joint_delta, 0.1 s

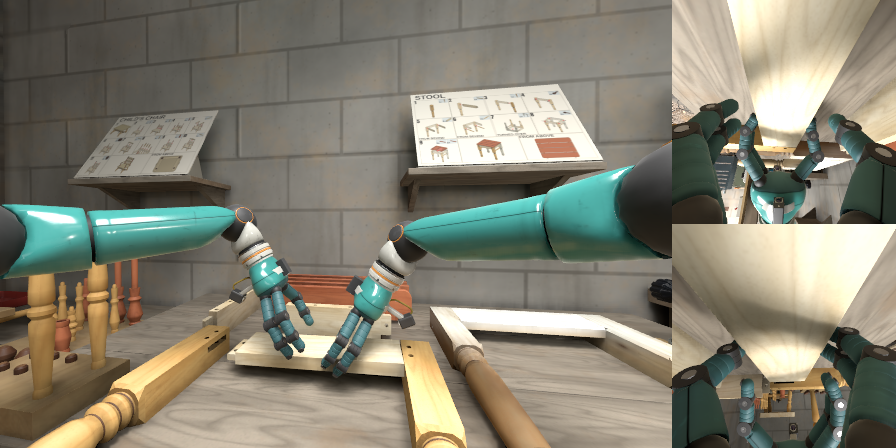R joints 102 20 -69 44 103 -62 -147, 621 110 727, -3 53 -85, -100 -7 0, 75, tips 0 -46 145, 12 45 147, -12 45 146. L joints 77 54 -37 75 93 -78 -148, 614 178 758, 4 -53 -85, 100 9 -1, 96, tips 0 57 145, 12 -56 147, -12 -55 147. Torso joints 365. Base. Head 12 0. Camera 181 19 959, 98 21 -1, 21 -98 0

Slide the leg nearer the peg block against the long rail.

R501502500503501499501485t500534493i500472496m500471496 L490544505559506512569501t500501500i500500500m500501500
